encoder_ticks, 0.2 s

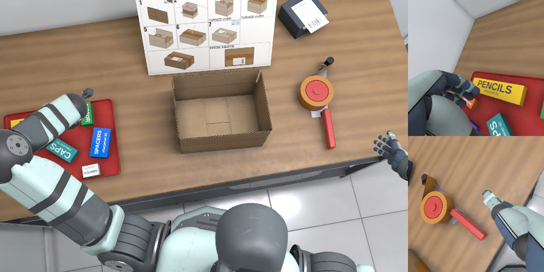R joints 150 99 41 116 64 -11 21, 438 -332 222, 31 88 -36, 43 -46 -77, 24, tips 46 87 62, 22 120 82, 4 127 89, -15 121 82. L joints 157 43 -13 119 52 11 33, 359 516 170, 0 -3 -100, -18 -98 3, 65, tips 13 -2 104, 18 -78 105, 4 -80 106, -11 -78 102. Torso joints 783. Base. Camera 110 62 1222, 25 4 -97, 18 -98 1
3759,3178,2516,3368,2777,1927,2289,24,46,87,62,22,120,82,4,127,89,-15,121,82,3836,2538,1899,3407,2645,2170,2419,65,13,-2,104,18,-78,105,4,-80,106,-11,-78,102,783,0,0,2048

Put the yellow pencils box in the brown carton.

3759,3175,2515,3366,2775,1926,2289,24,47,88,62,23,120,82,4,129,85,-15,121,82,3904,2608,1711,3354,2399,2234,2077,59,13,-4,105,18,-75,105,4,-76,106,-11,-75,102,782,0,0,2048
